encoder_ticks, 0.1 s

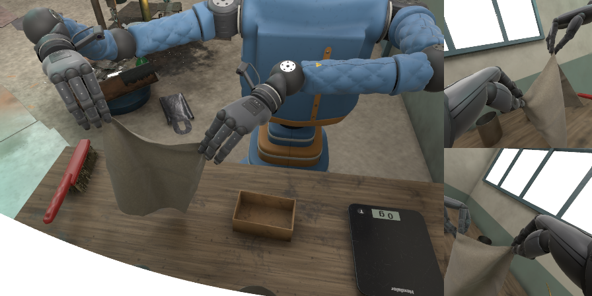R joints 87 60 -37 76 110 -62 -28, 657 -377 1127, 41 44 -80, 64 49 60, 0, tips 16 42 124, 24 52 125, 6 49 125, -13 48 121. L joints 109 3 -93 89 21 -52 107, 625 -200 1035, 42 -56 -71, -78 17 -60, 0, tips 16 -39 124, 24 -51 125, 6 -49 125, -13 -48 121. Torso joints 232. Camera 1049 -83 1478, -69 -14 -71, -17 99 -4
3038,2734,1622,2915,3296,1339,1731,0,16,42,124,24,52,125,6,49,125,-13,48,121,3294,2077,984,3059,2287,1456,3261,0,16,-39,124,24,-51,125,6,-49,125,-13,-48,121,232

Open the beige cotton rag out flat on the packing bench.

3040,2736,1597,2907,3246,1350,1750,0,20,64,115,23,38,119,6,41,121,-13,48,121,3330,2061,959,2985,2342,1534,3181,0,20,-61,116,23,-37,119,6,-42,122,-13,-48,120,232
